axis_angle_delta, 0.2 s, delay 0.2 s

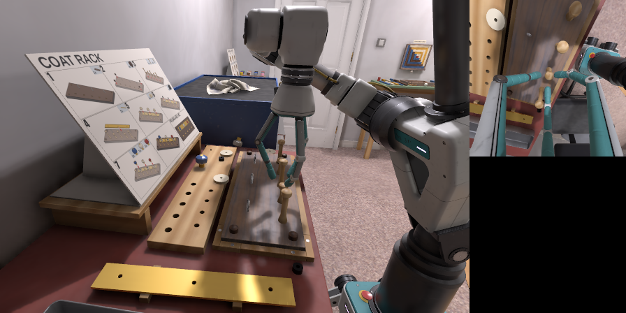R 437 20 91, 0 0 -100, -95 30 0, 33, tips 0 -23 199, 20 11 199, -20 11 200. Base. Camera 551 505 362, 0 -91 -42, -100 -1 3

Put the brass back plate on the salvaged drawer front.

position: 5.3 6.4 4.3; rotation: 0.00 0.00 1.00 25.0; gripper: 7.7; thumb: 0.0 -2.2 0.0; index: 1.9 1.1 0.0; middle: -1.9 1.1 0.0
